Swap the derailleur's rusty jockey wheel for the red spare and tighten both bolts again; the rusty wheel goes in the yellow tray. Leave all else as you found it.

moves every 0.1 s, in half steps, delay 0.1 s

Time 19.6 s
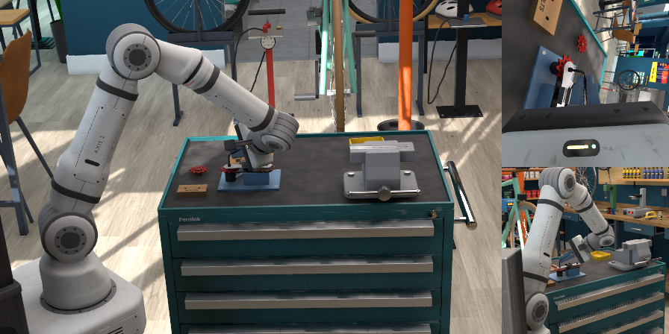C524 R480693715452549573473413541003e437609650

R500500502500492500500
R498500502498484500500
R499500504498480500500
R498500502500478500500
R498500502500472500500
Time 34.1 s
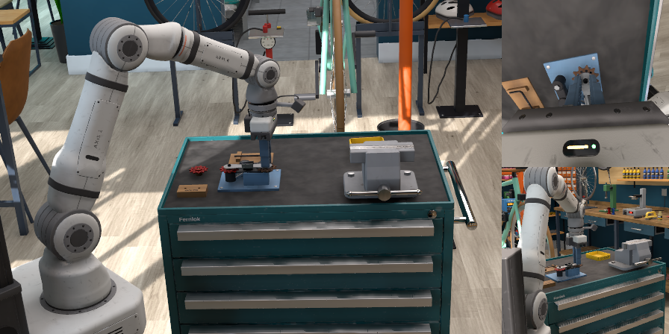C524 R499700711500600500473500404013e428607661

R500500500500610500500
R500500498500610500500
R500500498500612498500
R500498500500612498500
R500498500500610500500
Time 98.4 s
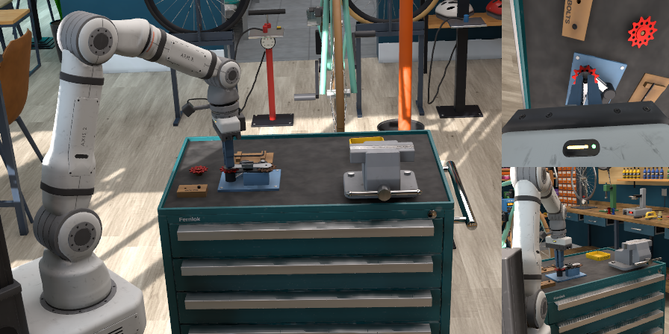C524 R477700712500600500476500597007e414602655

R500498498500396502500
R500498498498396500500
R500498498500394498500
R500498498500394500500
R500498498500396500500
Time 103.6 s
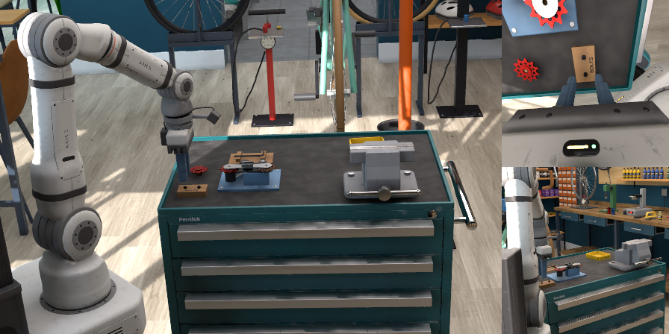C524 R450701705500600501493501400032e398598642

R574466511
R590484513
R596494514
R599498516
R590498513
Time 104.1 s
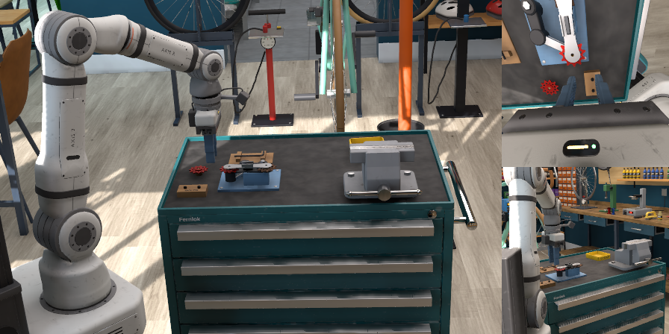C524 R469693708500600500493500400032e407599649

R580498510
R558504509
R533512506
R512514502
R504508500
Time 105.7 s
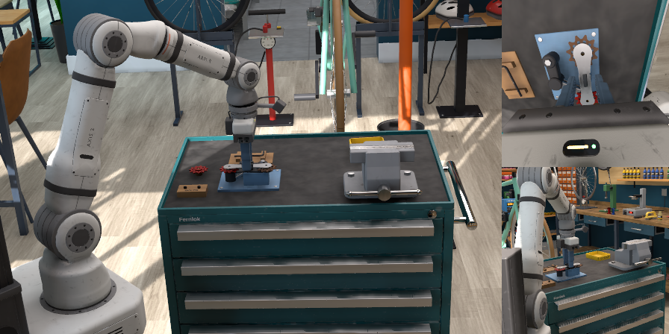C524 R488701711500600500493500400032e421604658

R500500500500500500468
hold
hold
hold
hold
hold
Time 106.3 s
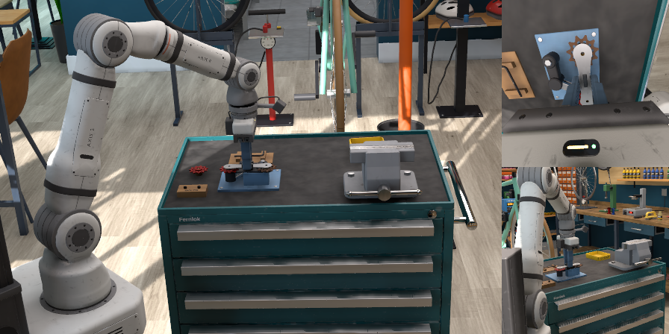C524 R488701711500600500493500400018e421604658

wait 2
R498482500
R502468500
R525466503
R551474506
R578490511
R592500511
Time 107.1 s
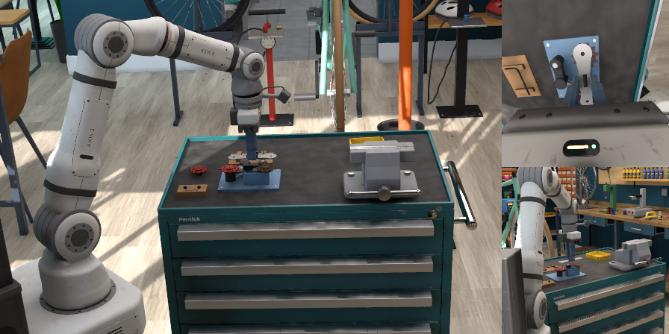C524 R493695712500600500493500400018e423605659

R598506512
R598508512
R590516511
R580528510
R553546506
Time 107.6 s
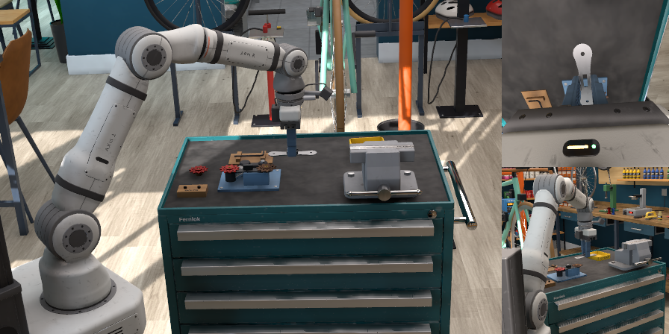C524 R517696715499600500493500400018e442615666

R525560503
R506562501
R500554500
R500540500
R500526500
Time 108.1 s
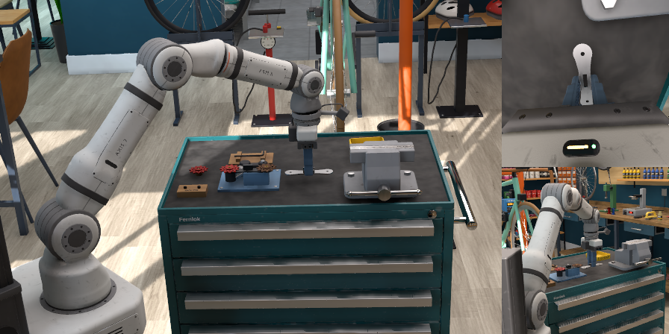C524 R525711716500600500493500400018e450622670

hold
R498502498
hold
hold
R500500500500500500539
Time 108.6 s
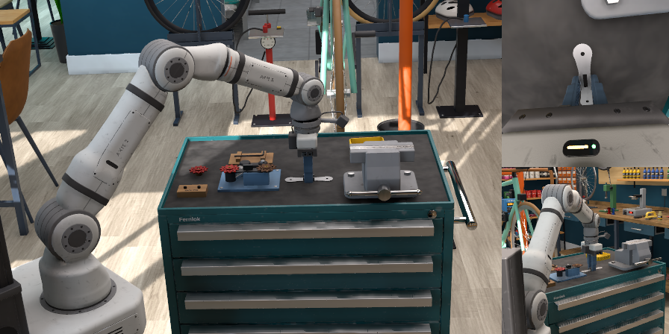C524 R525714716500600500493500400018e450623670

hold
hold
hold
hold
hold
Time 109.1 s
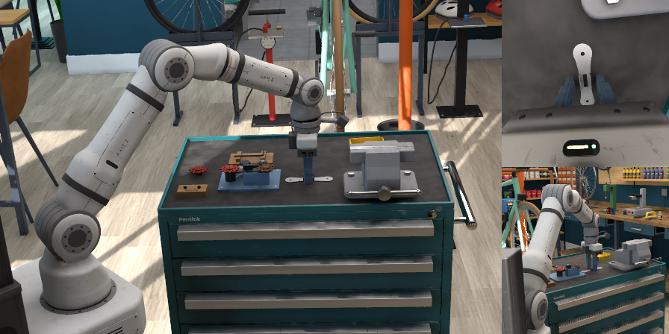C524 R525714716500600500493500400037e450623670

hold
hold
R500494500
R500476500
R500452500500502500500
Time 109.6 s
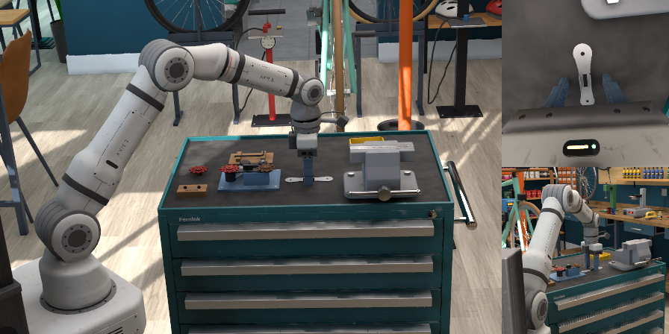C524 R525714716500600500493500400057e450623670

R498434498500508498500
R494428499502518498500
R484438498505544495500
R473456495511572493500
R467476494515588490500
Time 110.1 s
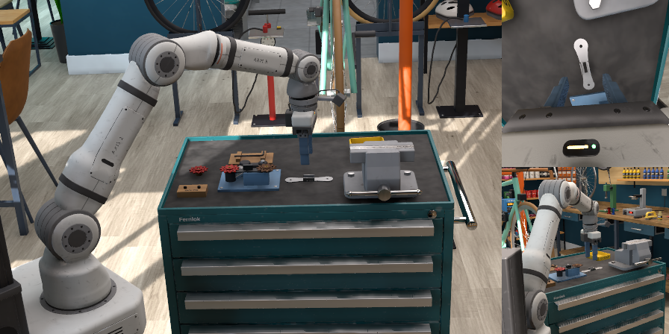C524 R523699716502600502477502403057e445618667

R467490492515592492500
R467498494517592494500
R467500494522592495500
R465498494524592497500
R467496494526592499500
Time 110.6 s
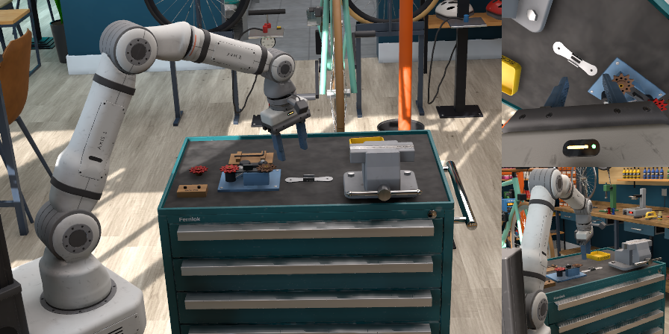C524 R515695714514598511414518453057e432608660

R467498494528592501500
R467498492531590502500
R467496492533588504500
R467496494535588506500
R469498496533580508500
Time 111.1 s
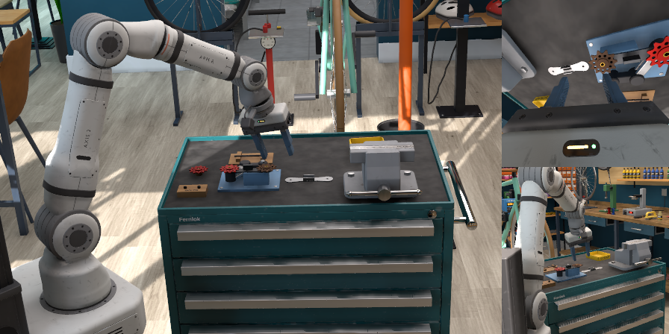C524 R506695712527594520409518536057e419603653

R473500495531568506500
R483508496521546505500
R492514499510524503500
R498512500504510501500
R498506500
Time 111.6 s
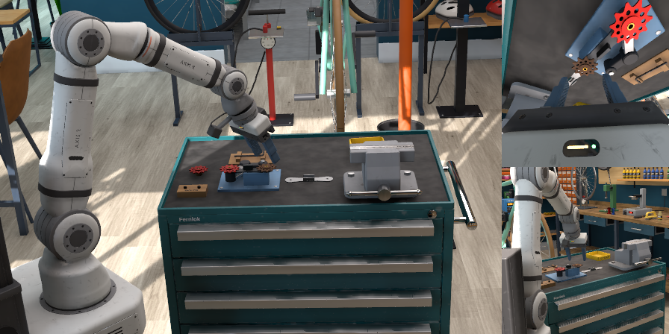C524 R500695711534591525438501579057e412600649

hold
hold
hold
R502516500
R502532500
R502534500
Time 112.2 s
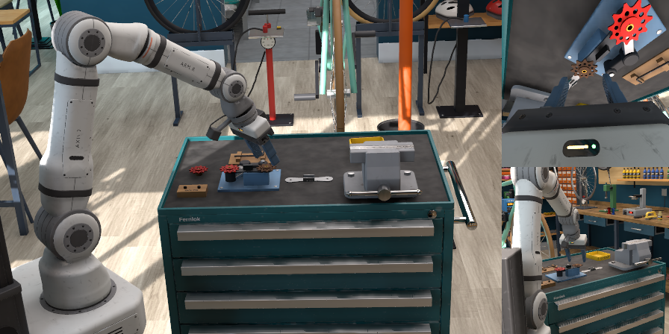C524 R500698711534591525440500580057e413601650

R500522500
R498510498
hold
hold
R500500500
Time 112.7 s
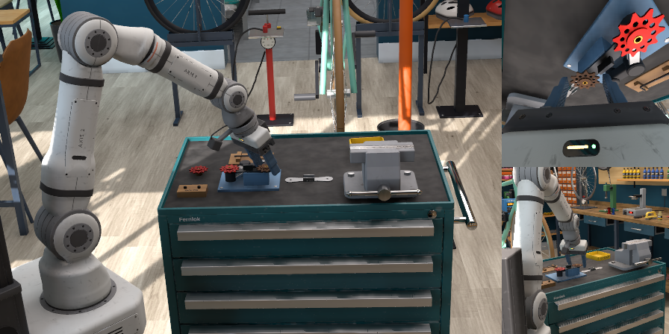C524 R500703711534591525440500580057e415601651

R500500500500500500460
R500500500500500500460
R500500500500500500460
R500500500500500500460
R500500500500500500490
R500500500500500500490
R500500500500500500490
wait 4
R500482500
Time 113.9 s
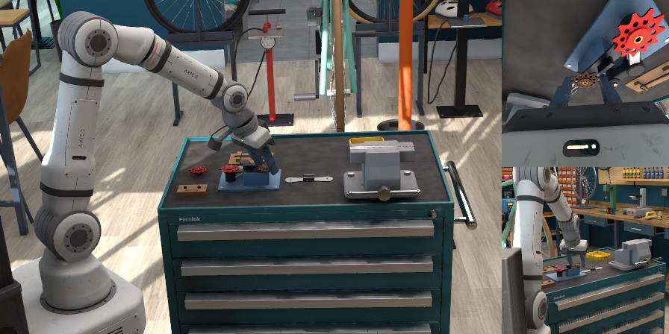C524 R500703711534591525440500580047e415601651

R504466501
R524460513502500500500
R548468530
R570484544502500498500
R583494550501500496500
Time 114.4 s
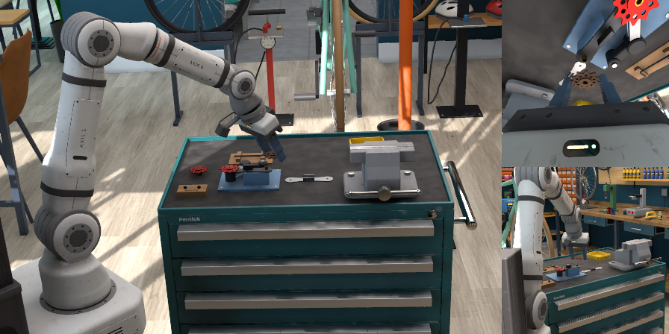C524 R507696716534590526440500580046e417602652

R587498554503500496500
R588500556503500496500
R588498556503500496500
R587498554503500496500
R589498553503500496500
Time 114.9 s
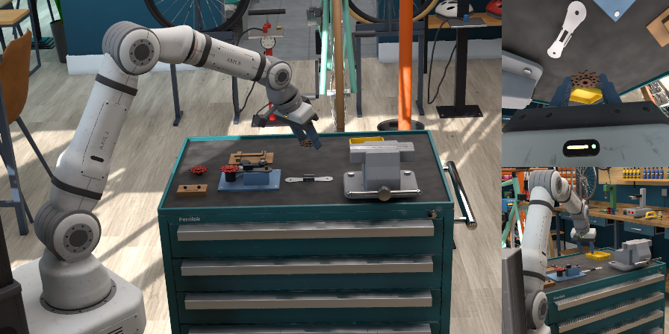C524 R530695730537589528440500580046e434610663

R588498556
R588498556503500496500
R587498554
R587498554503500496500
R585500552503500496500
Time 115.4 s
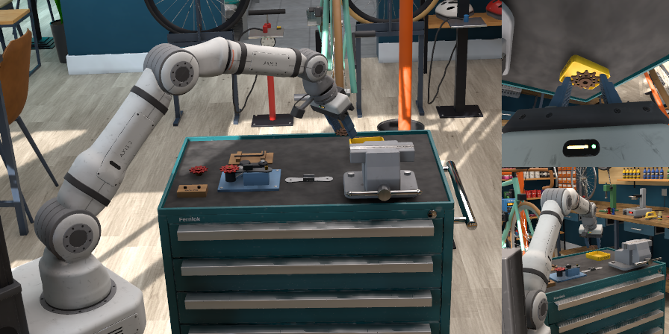C524 R553695745539587529440500580046e452626675

R572514545503500496500
R557526533
R532528518501500496500
R511524507
R500512500
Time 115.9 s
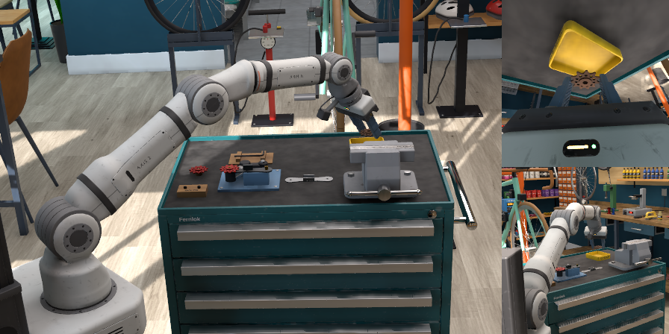C524 R567700753541586531440500580046e466647684

hold
R500500500
hold
hold
R500500500
R500502500
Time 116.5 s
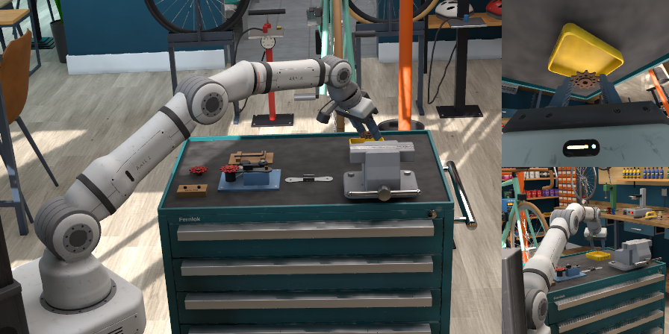C524 R567702754541586531440500580046e466647684

R498512500
R496526500
R498534500
R500536500
R500530500
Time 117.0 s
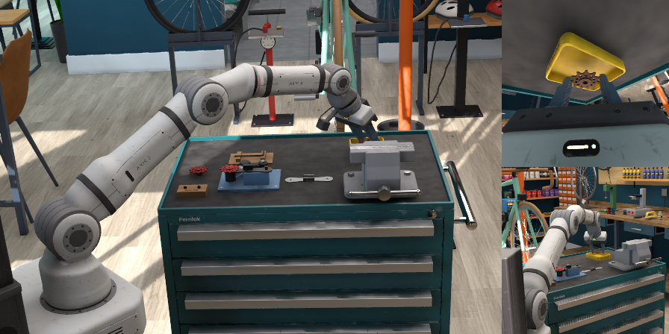C524 R567707754541586531440500580046e466647684

R498522500
R498510500
R500504500
hold
hold
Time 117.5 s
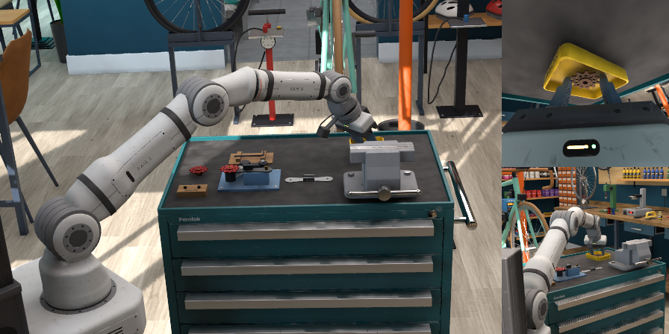C524 R567712754541586531440500580046e466648684

R498500500500500500510
R498500500500500500506
R500498500
hold
R500496498
R500476498
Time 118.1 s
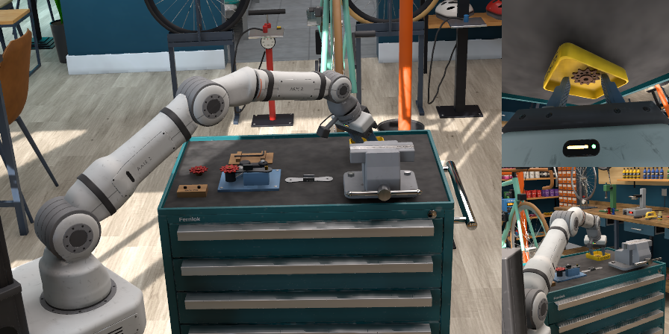C524 R567711754541586531440500580052e466648684

R498452498
R490430497496496499500
R475424497492486499500
R447446492481468496500
R420478486473454493500
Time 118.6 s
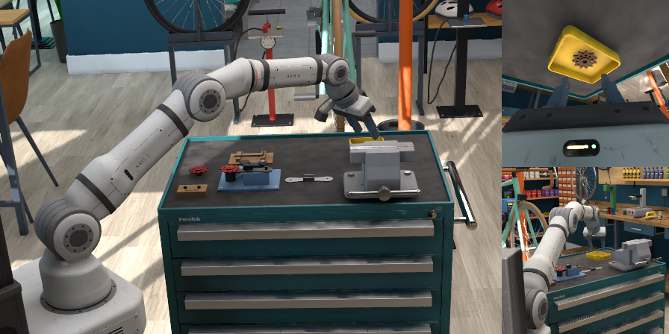C524 R565699753541586530437503577052e464644683

R403498484469446494500
R403502482469442494500
R403504484469442496500
R403502484471442497500
R403502484471442497500
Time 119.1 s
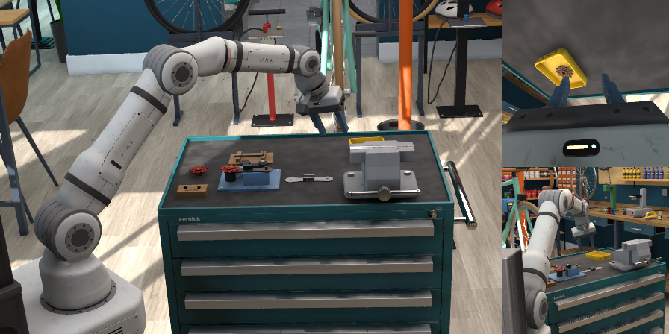C524 R541697749533591525409523536052e449627679

R405502482473440497500
R403502484474440499500
R403502484476440501500
R405504484476440503500
R405502484478438503500
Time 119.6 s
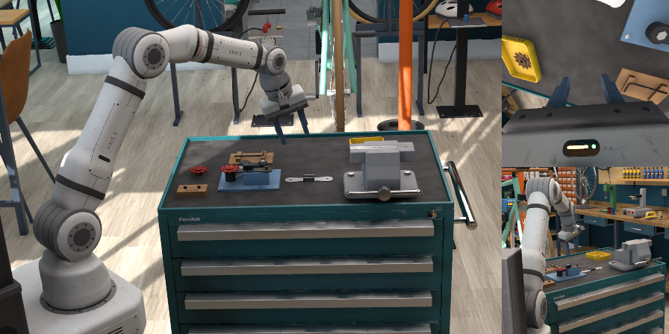C524 R516697745524596518406527477052e436615674

R403502484480438502500
R403502484482438502500
R405502484482438504500
R405502484483438506500
R405502484485436506500
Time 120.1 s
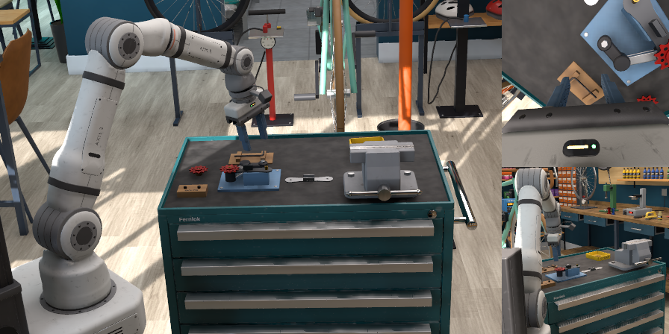C524 R490698740514598511434517426052e424608669

R403500484485436508500
R403500482487438510500
R407504483489438509500
R418518486491444509500
R432532490493456507500
